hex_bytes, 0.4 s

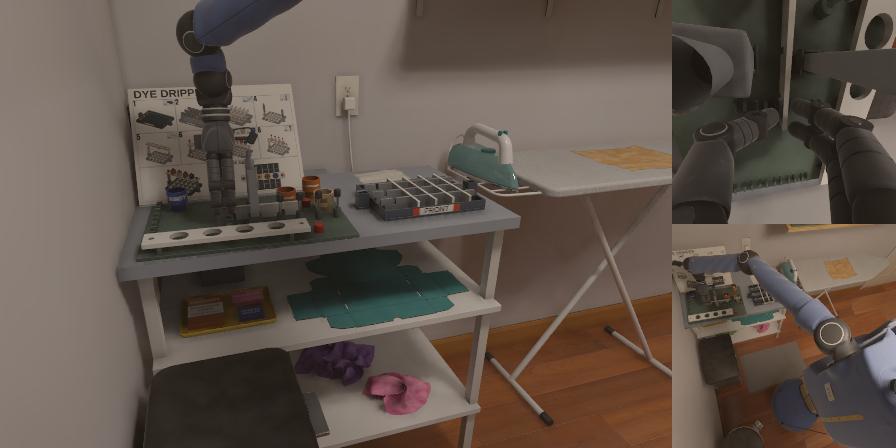R -249 354 948, 4 98 -21, 24 -21 -95, 12, tips 0 -18 177, 15 17 178, -15 16 178. Base. Camera 402, 0 39 92, 100 0 0

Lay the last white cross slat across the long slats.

800800800800800800FFF80086B8018007988028007A1802800800800
